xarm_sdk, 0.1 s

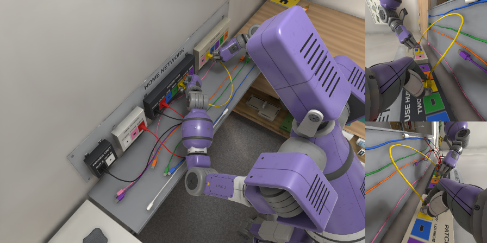R 596 -362 117, 78 1 -62, -1 100 0, 0, tips 17 38 124, 18 53 126, 7 45 63, -10 43 55. L 613 -133 123, 83 -6 -55, 3 100 -6, 7, tips 16 -31 124, 15 -64 125, 6 -44 72, -10 -40 65. Base. Camera 100 543 1077, 35 -45 -82, -82 -58 -3
right.set_servo_cartesian([595.9, -361.9, 117.3, 179.9, 51.4, -179.4])
right.set_gripper_position(0)
right.move_thumb(16.8, 38.1, 124.4)
right.move_index(18.3, 53.4, 125.7)
right.move_middle(6.6, 45.3, 62.8)
right.move_ring(-9.9, 42.7, 55.4)
left.set_servo_cartesian([612.9, -132.9, 122.9, -173.9, 56.6, -176.8])
left.set_gripper_position(66)
left.move_thumb(15.5, -31.2, 124.1)
left.move_index(15.2, -63.7, 125.3)
left.move_middle(6.1, -43.6, 72.4)
left.move_ring(-10.0, -40.2, 64.6)
base.move(0.0, 0.0, 0.0)

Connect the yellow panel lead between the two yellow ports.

right.set_servo_cartesian([612.5, -366.9, 117.0, 180.3, 52.2, -179.9])
right.move_thumb(16.2, 51.8, 119.6)
right.move_index(18.6, 39.2, 120.3)
right.move_middle(6.6, 44.9, 63.2)
right.move_ring(-9.8, 42.4, 55.8)
left.set_servo_cartesian([614.9, -133.1, 121.3, -174.0, 56.4, -176.8])
left.set_gripper_position(61)
left.move_thumb(15.3, -31.0, 124.1)
left.move_index(15.3, -61.6, 124.7)
left.move_middle(5.9, -42.9, 71.8)
left.move_ring(-10.0, -39.7, 64.0)
base.move(0.1, -0.1, 0.0)
